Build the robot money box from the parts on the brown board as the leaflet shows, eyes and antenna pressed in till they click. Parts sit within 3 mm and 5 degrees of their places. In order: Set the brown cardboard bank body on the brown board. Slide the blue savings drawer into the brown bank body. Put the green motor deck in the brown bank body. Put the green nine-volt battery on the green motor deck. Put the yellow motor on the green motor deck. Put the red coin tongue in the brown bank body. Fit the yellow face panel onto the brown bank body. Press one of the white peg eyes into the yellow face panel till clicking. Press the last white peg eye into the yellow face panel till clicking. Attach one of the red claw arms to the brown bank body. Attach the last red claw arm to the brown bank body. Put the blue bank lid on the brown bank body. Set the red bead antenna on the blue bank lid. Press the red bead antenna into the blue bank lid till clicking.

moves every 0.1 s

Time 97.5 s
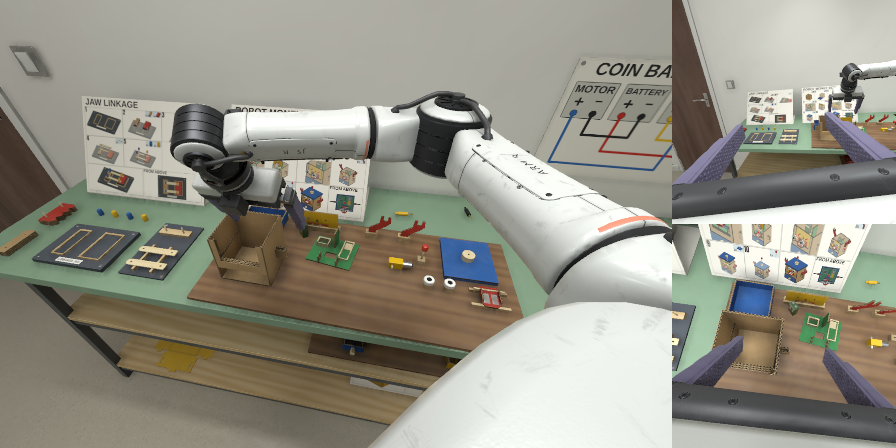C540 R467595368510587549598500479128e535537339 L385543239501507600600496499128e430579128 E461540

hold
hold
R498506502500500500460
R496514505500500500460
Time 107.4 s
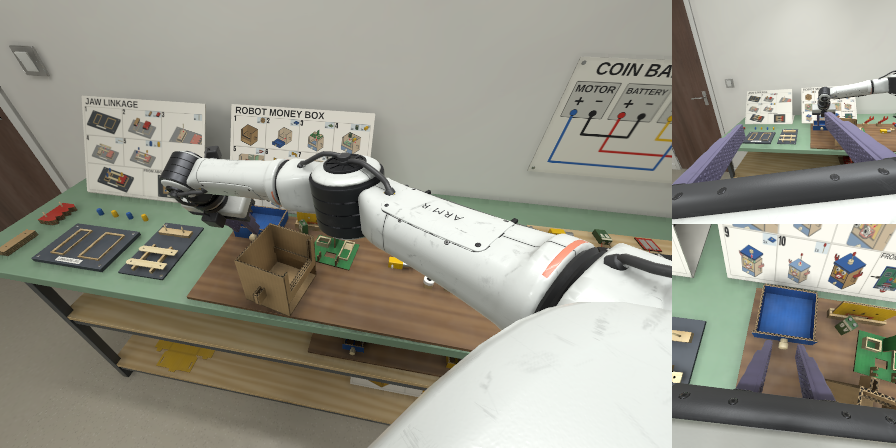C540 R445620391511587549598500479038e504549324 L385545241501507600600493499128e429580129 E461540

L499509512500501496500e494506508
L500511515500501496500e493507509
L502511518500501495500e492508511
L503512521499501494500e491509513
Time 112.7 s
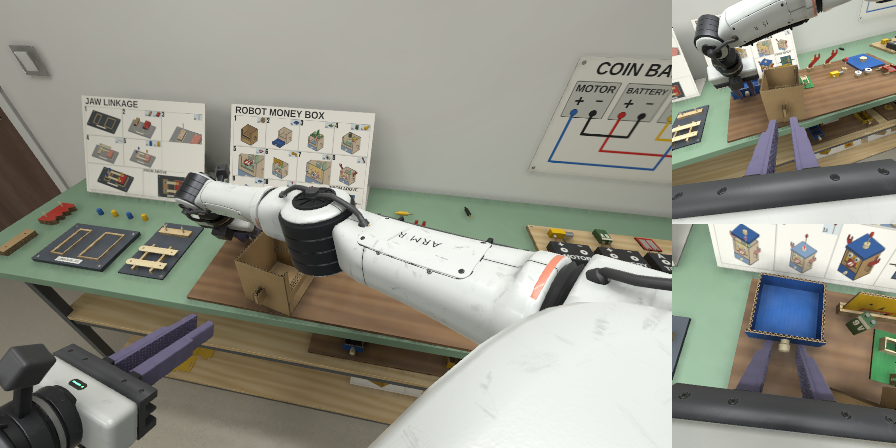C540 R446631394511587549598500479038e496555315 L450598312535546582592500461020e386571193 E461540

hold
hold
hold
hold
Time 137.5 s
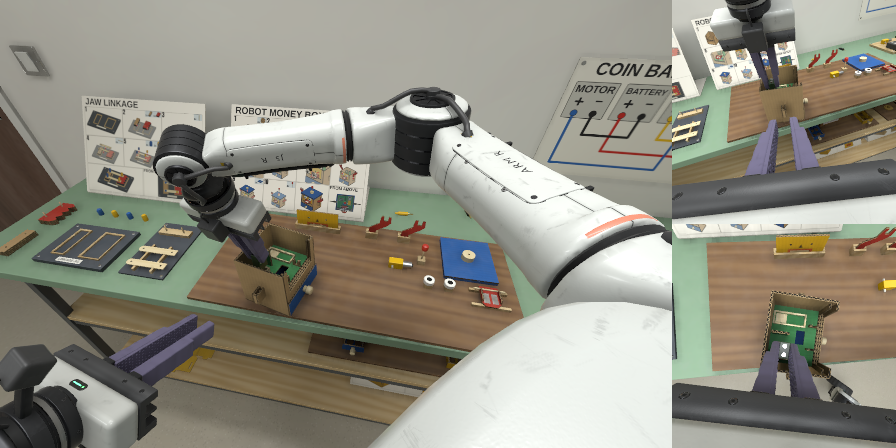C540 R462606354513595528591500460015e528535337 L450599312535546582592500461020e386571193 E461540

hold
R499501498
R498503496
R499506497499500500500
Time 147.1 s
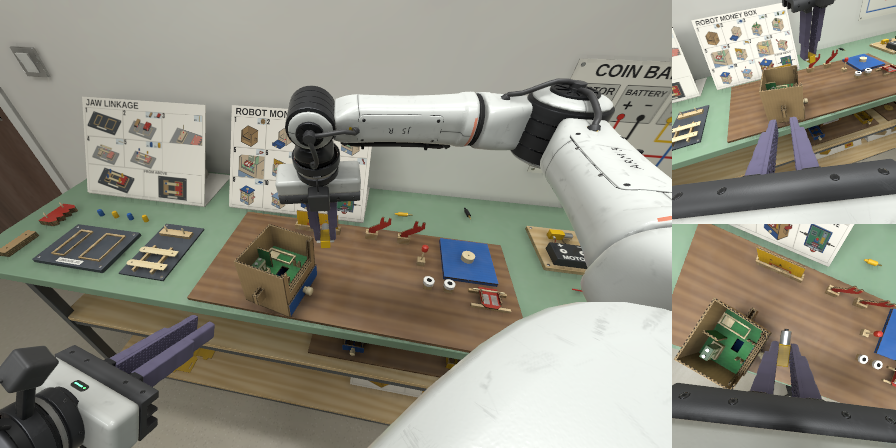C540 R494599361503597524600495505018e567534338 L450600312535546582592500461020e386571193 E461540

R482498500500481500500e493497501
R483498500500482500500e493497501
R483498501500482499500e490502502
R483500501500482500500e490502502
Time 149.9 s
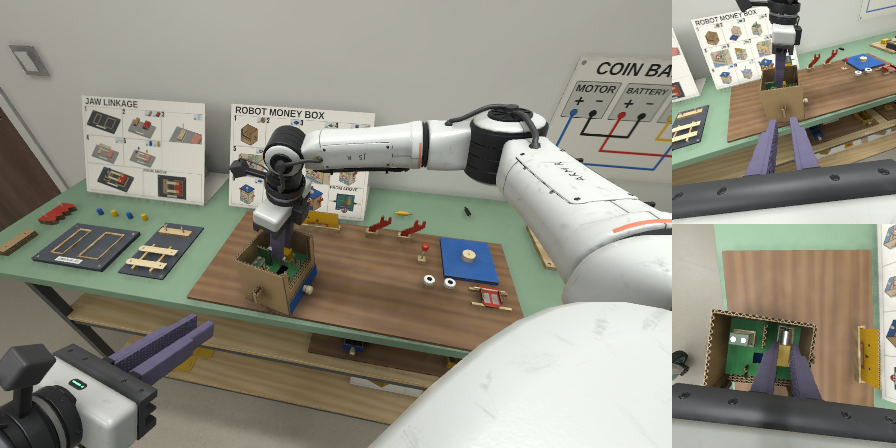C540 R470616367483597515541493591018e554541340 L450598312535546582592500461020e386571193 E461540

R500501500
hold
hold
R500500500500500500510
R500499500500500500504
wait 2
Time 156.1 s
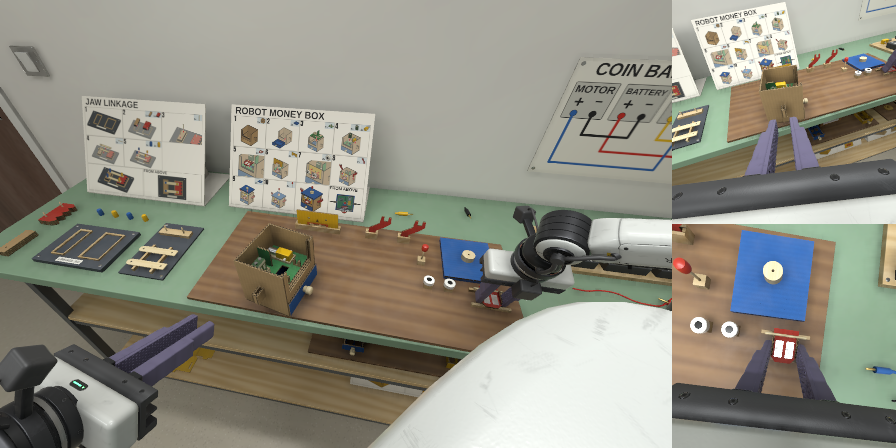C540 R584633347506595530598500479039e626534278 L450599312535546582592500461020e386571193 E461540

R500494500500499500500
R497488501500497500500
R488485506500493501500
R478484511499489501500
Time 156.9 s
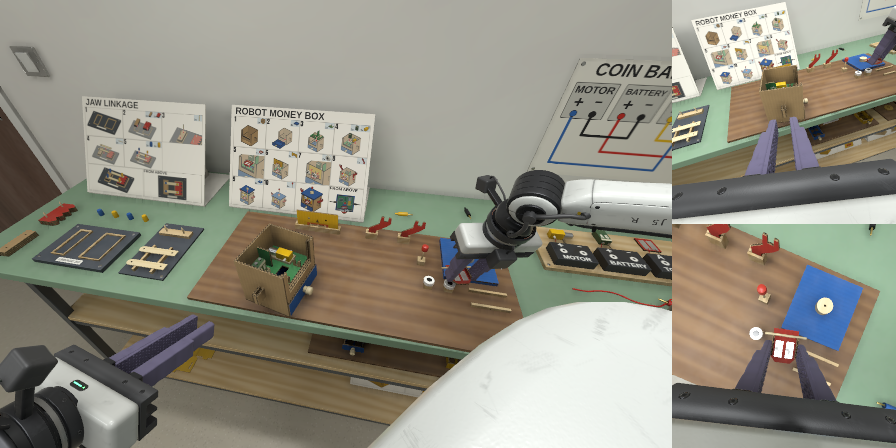C540 R564621355495596529600503509039e623535289 L450599312535546582592500461020e386571193 E461540

R452485512500483502500
R452485510500483502500
R453486507499483502500
R452485505499482503500
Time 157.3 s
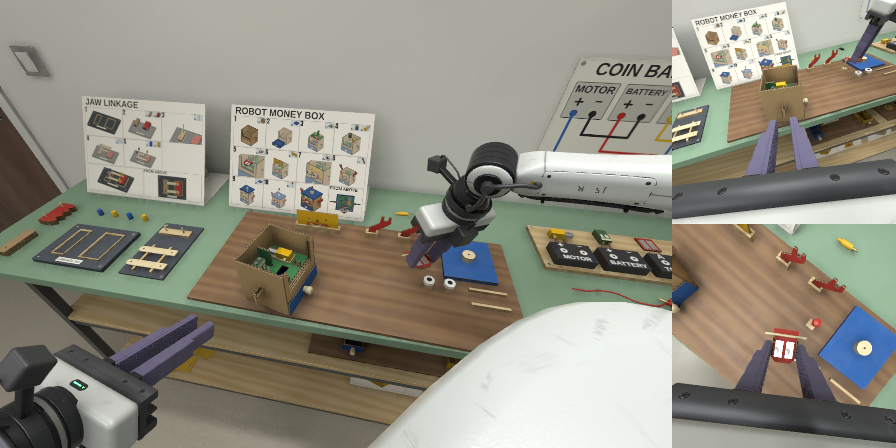C540 R543614359485596525593505535039e616537304 L450599312534546582592500461020e386571193 E461540

R452485504499482503500
R452485502499483502500
R451484499500483502500
R451484497500483502500
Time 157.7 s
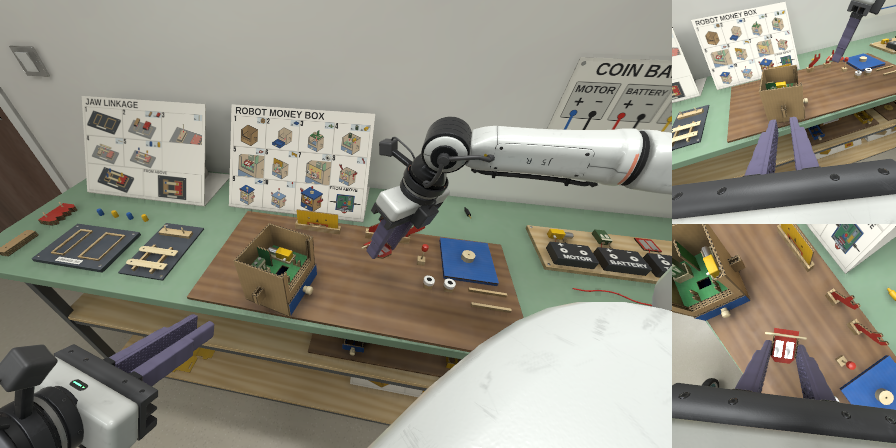C540 R521608360476595518580509559039e605537317 L450599312534546582592500461020e386571193 E461540

R452484495499483502500
R452486493499483502500
R451489491500484502500
R452493489499484502500e466497522
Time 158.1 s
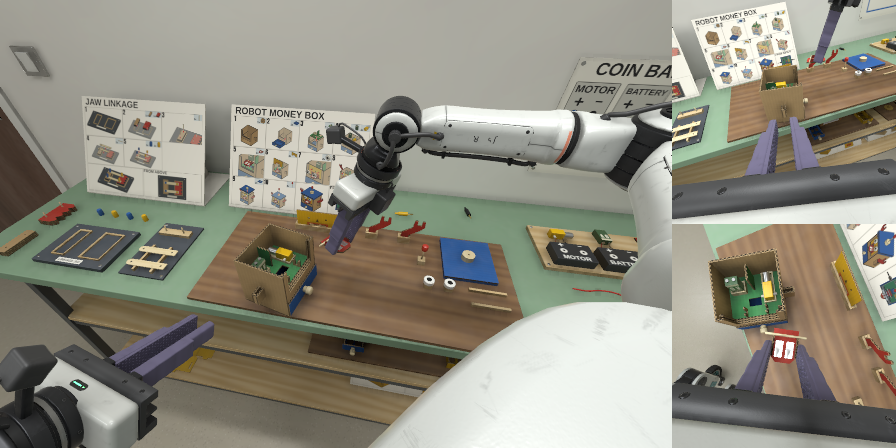C540 R499601357470595510562511578039e591537329 L450599312534546582592500461020e386571193 E461540

R458501489499485502500e468498518
R465511490500487502500e473502513
R476519492500490502500
R487522496500494502500
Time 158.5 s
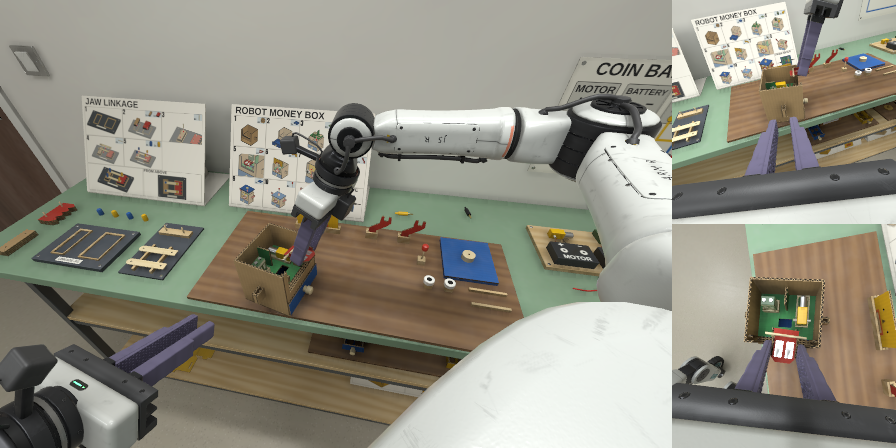C540 R483605353467594502544513589039e579537335 L451599312535546582592500461020e386571193 E461540

R495520498500496501500
R498515499
R499507500
R501502500500500500500
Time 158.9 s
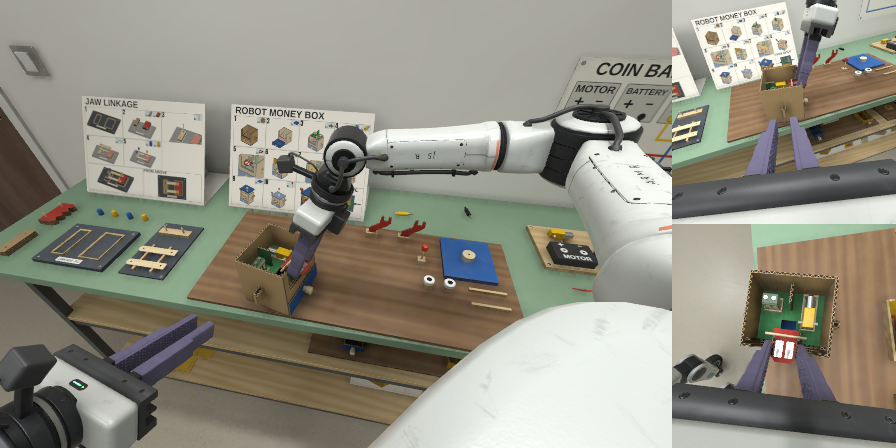C540 R481612352466594501541514590039e577540335 L450599312535546582592500461020e386571193 E461540

R501500500
hold
hold
R500503500500499500500
R500506500
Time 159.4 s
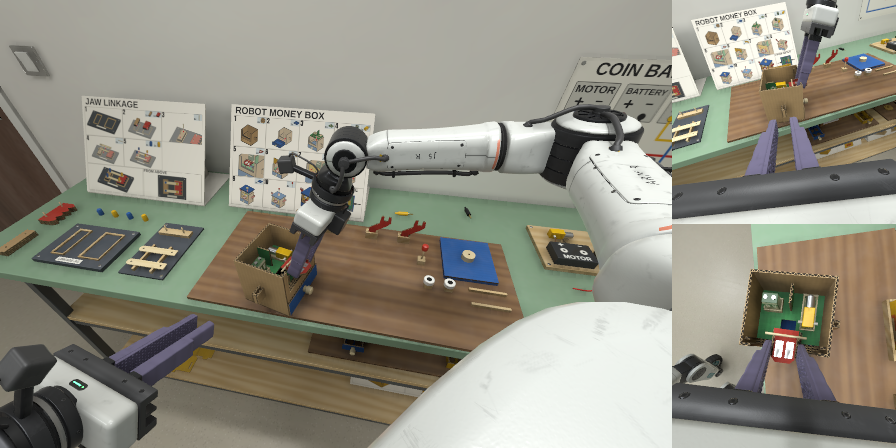C540 R482612352466594501540514590039e577540335 L450599312535546582592500461020e386571193 E461540

R499507500
R500507500
R501506501
R502503502501500499500
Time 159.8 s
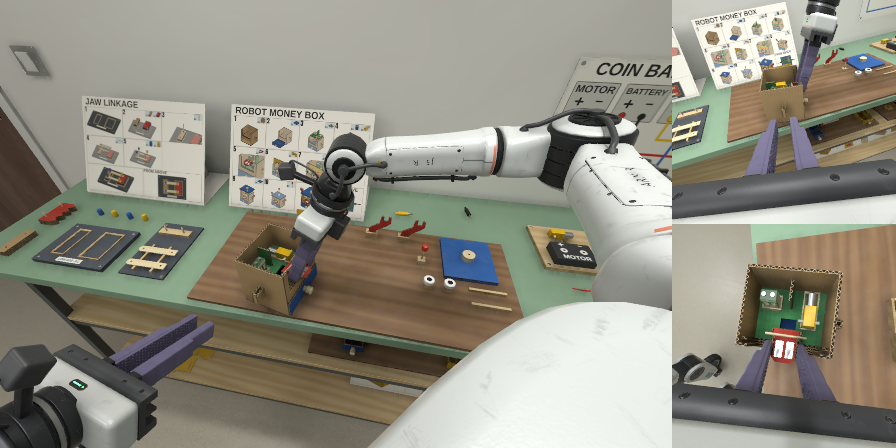C540 R482615352466594500540514591039e577541335 L450599312535546582592500461020e386571193 E461540

R501504502506500497500
R500505500511500495500
R499505499509500496500
R499505499504500498500
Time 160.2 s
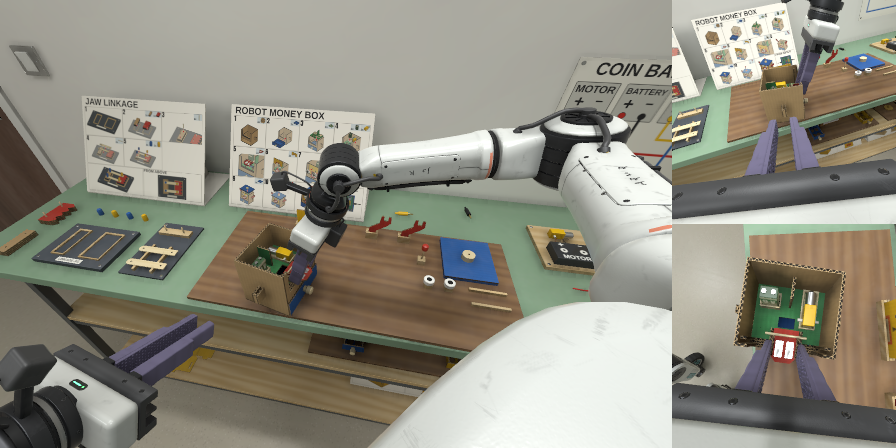C540 R482617353471595511540501591039e575541336 L450599312535546582592500461020e386571194 E461540

R500506500
R500505500
hold
hold
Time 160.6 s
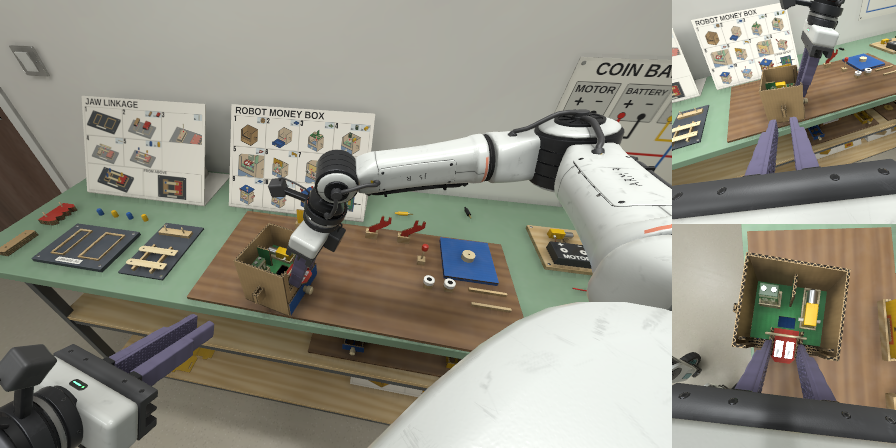C540 R482619353472595512540500591039e574541336 L450599312535546582592500461020e386571193 E461540

R500500500500500500510
R500500500500500500509
hold
hold
hold
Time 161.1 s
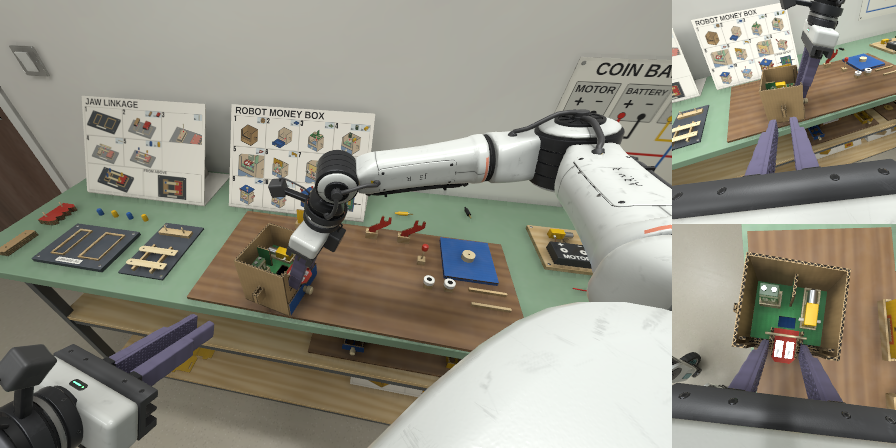C540 R482619353472595512540500591048e574541336 L450599312535546582592500461020e386571193 E461540

hold
R500500500
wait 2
R504493498
R509485497
R513481498
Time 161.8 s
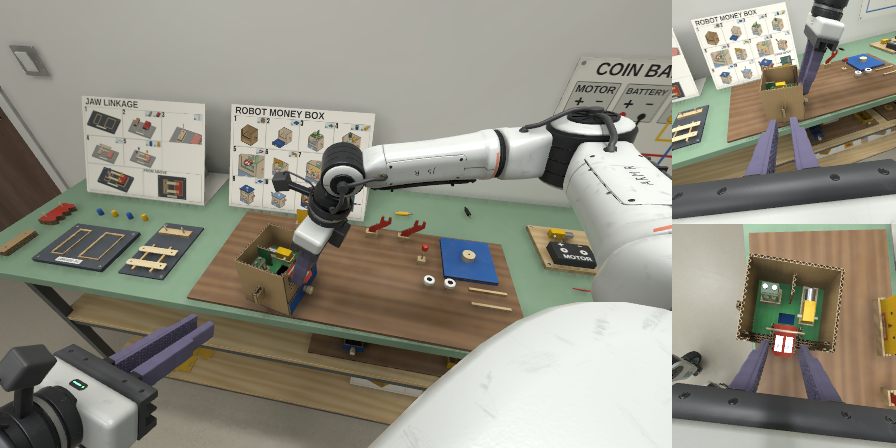C540 R484615352472595512540500591048e576540335 L450599312535546582592500461020e386571193 E461540

R517482501500499500500
R522491514501498500500
R525502527501498501500
R523509538501498501500
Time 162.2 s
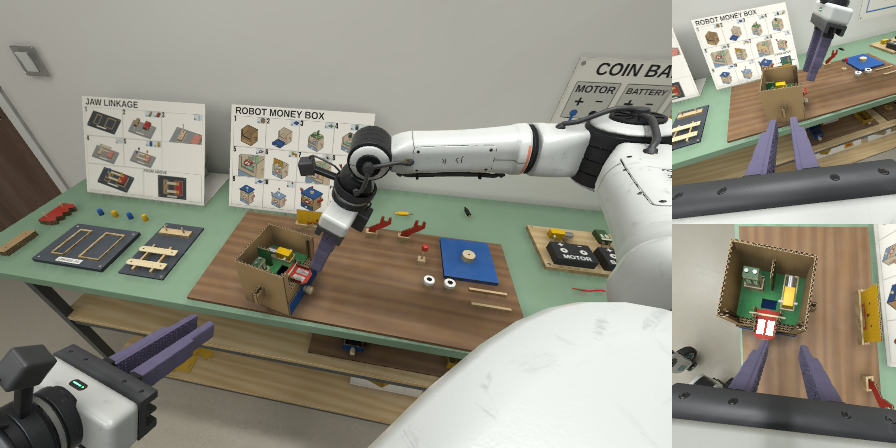C540 R494612360471595513538499592048e585539332 L450599312535546582592500461020e386571193 E461540

R518509546502496501482e507498497
R508501550504495502500
R499493552505494503500
R492491551504494502500
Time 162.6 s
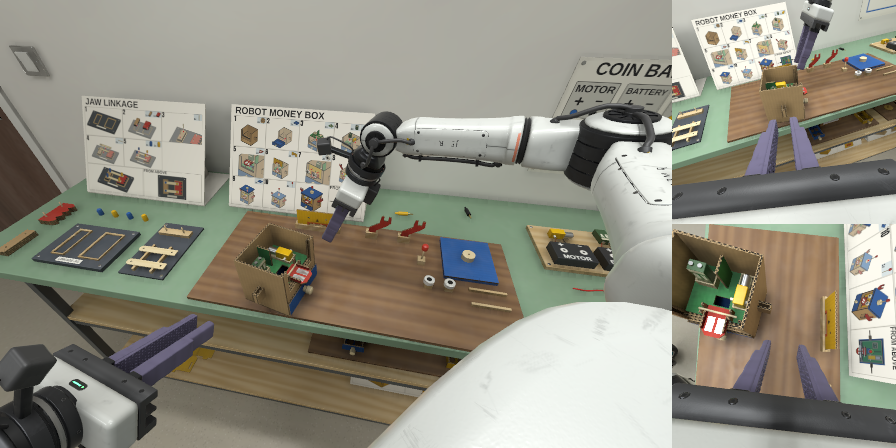C540 R497612383466593515530496595032e584539332 L450599312534546582592500461020e386571193 E461540

R487491551504494502500
R484496549505494502500
R485502544505495502500
R490507531504496502500
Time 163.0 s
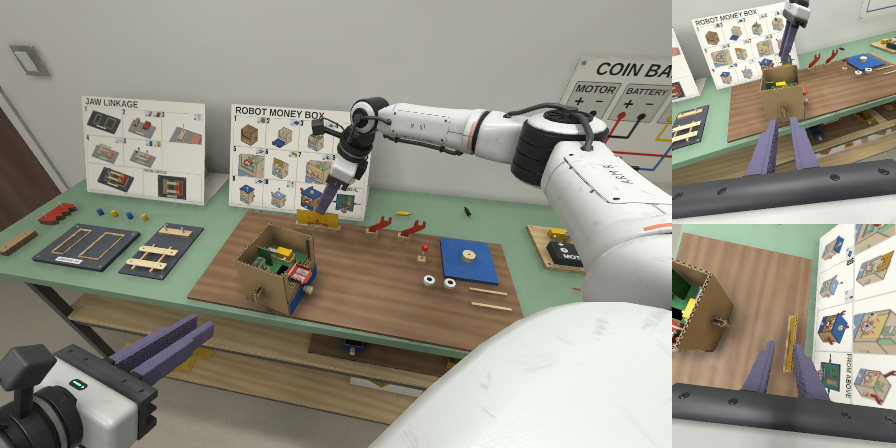C540 R491611403462591517522492597030e570541337 L450599312534546582592500461020e386571193 E461540

R494509518503497502500
R497506508
hold
hold
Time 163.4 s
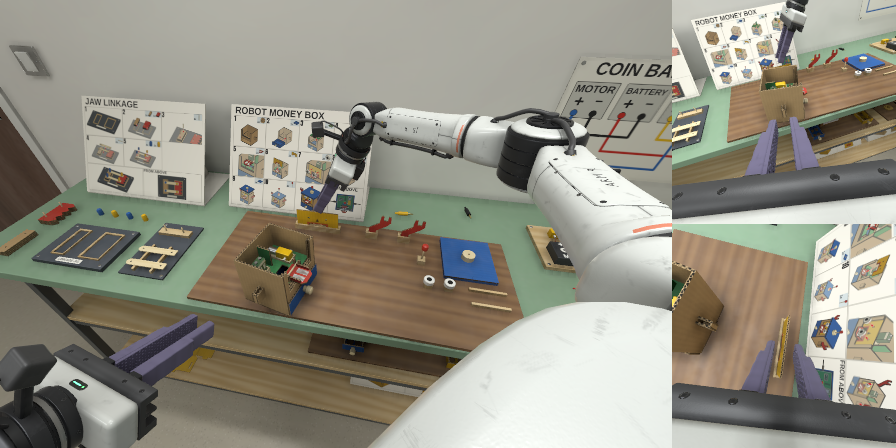C540 R490613406460590518520490597030e566543338 L450599312535546582592500461020e386571193 E461540

hold
hold
hold
Re500510499
Re501514498
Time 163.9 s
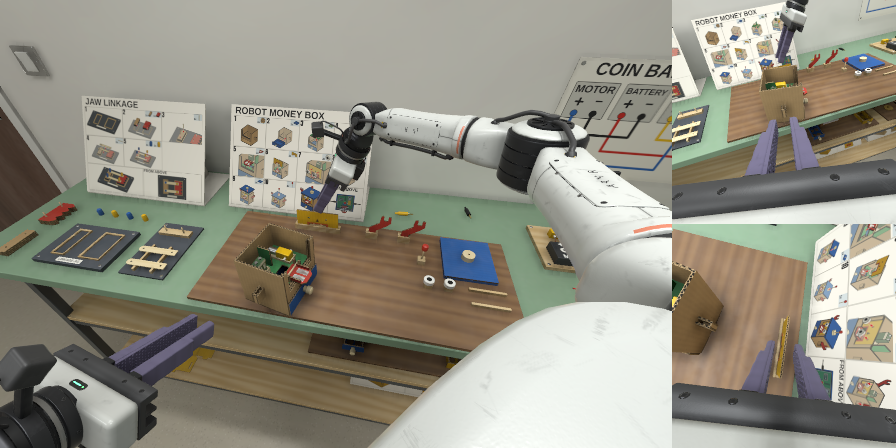C540 R490613406460590518520490597030e566545338 L450599312535546582592500461020e386571193 E461540

Re499514499
Re500511498
Re499512498
hold
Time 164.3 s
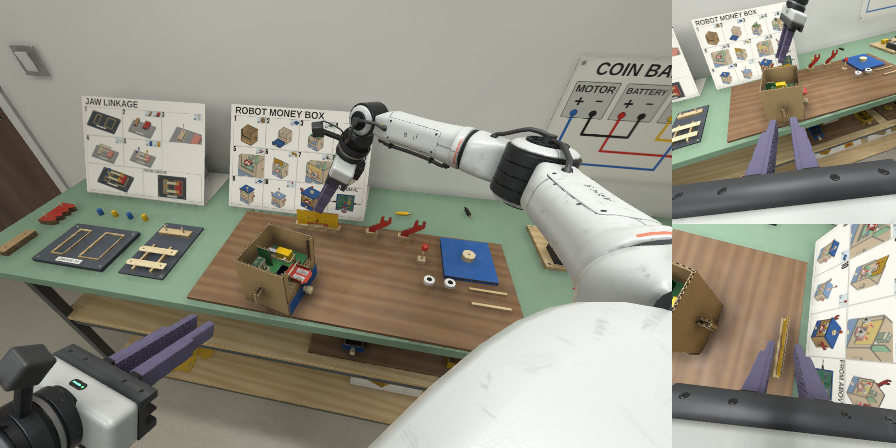C540 R490613406460590518520490597030e566550337 L450599312535546582592500461020e386571193 E461540

hold
R500500501
hold
hold
R499506500
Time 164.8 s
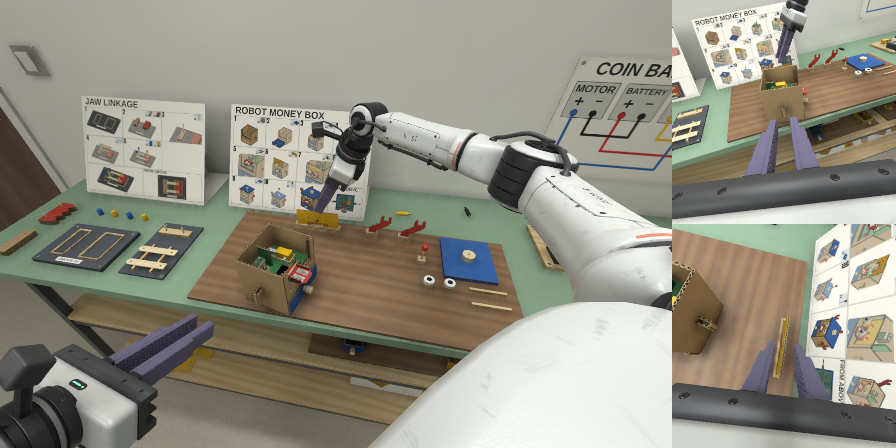C540 R490613406460590518521490597030e566551337 L450599312535546582592500461020e386571193 E461540

R497513501
R496517501
R496517501
R498514501
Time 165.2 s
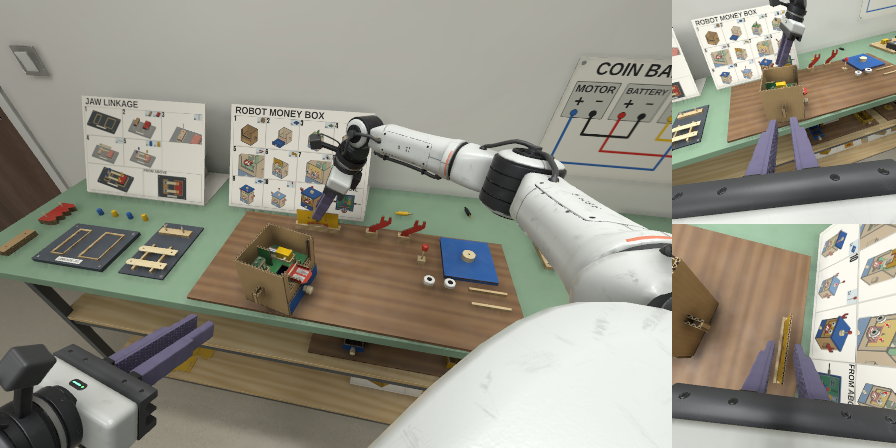C540 R488621407461590518520490597030e563553337 L450599312535546582592500461020e386571193 E461540

R498511501
R499508501
R499506501
R499505500
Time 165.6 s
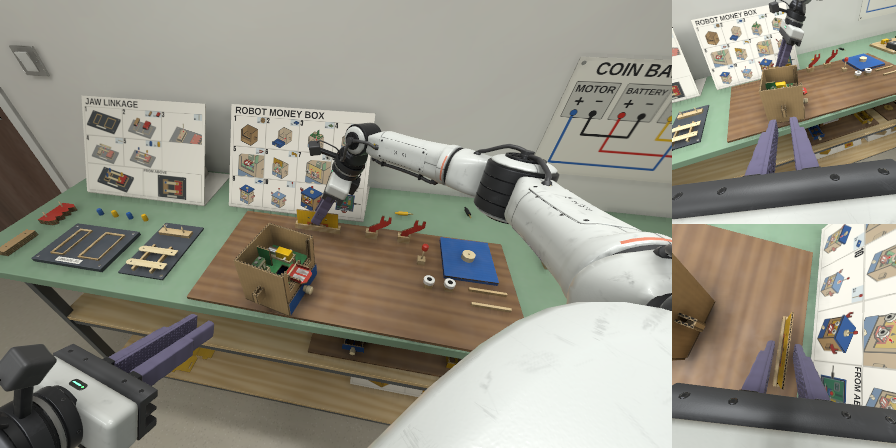C540 R488624407460590518520490597030e562555337 L450599312535546582592500461020e386571193 E461540

R499504500
hold
hold
R500500500500500500470
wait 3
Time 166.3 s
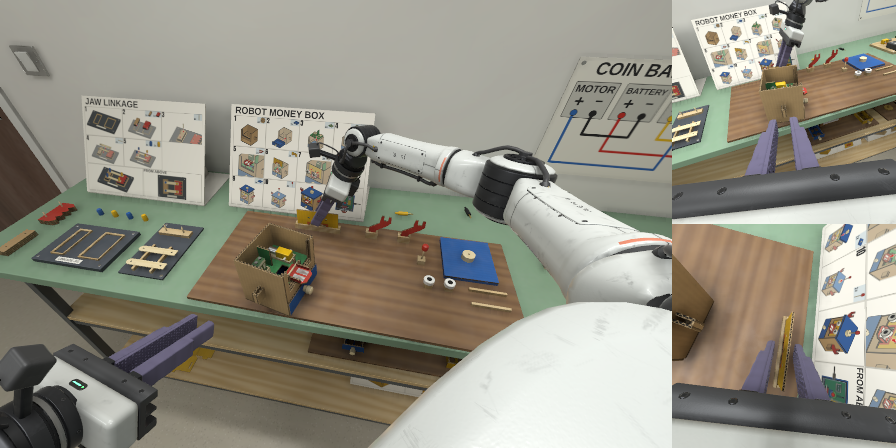C540 R488625407461590518520490597030e561555337 L450599312535546582592500461020e386571193 E461540

hold
hold
hold
hold
R500494499
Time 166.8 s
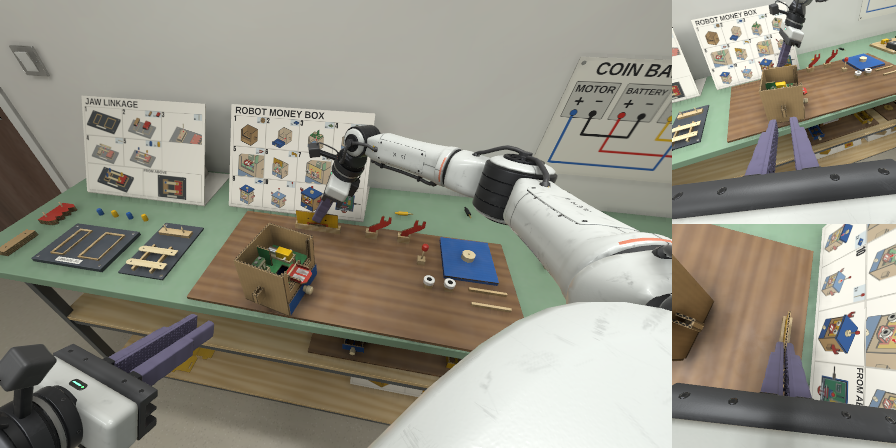C540 R488625407461590518521490597003e561555337 L450599312535546582592500461020e386571193 E461540

R500487499
R500483498500498500500
R500481496500495500500
R501473490499490500500
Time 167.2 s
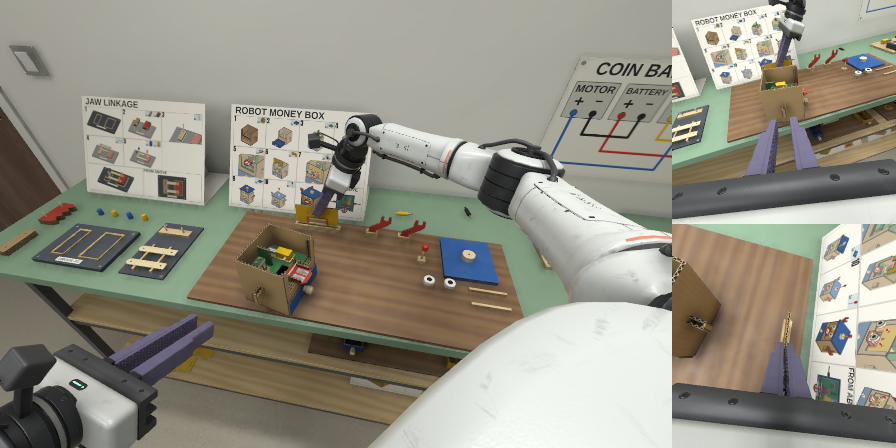C540 R488618406460590517517489598003e563553337 L450599312535546582592500461020e386571193 E461540

R501464484498486499500
R502460478498483499500
R500461473498481499500
R498465469498481499500
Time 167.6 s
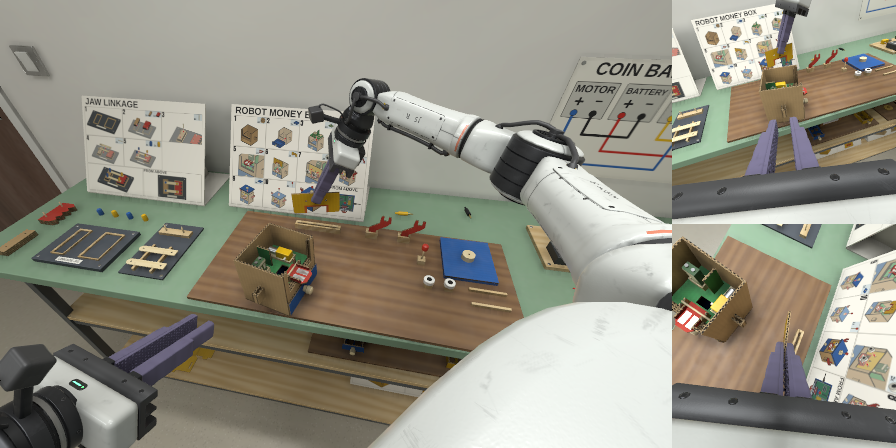C540 R488601397458591505492491599003e566547338 L450599312535546582592500461020e386571193 E461540

R496470467498481499500
R494477466498481499500
R492483466498481499500
R491488466498481500500
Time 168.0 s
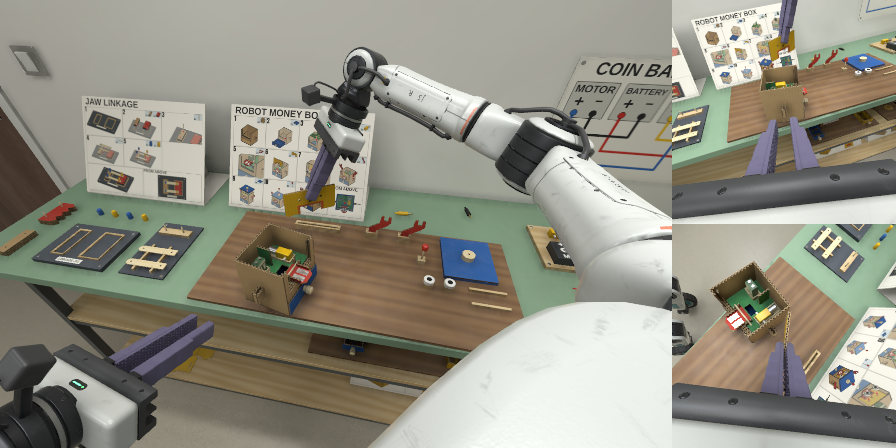C540 R485590382460591491464493593003e567543338 L450599312535546582592500461020e386571193 E461540

R490493467498481500500
R491497469498481499500
R492499471498481499500
R494501473498481499500
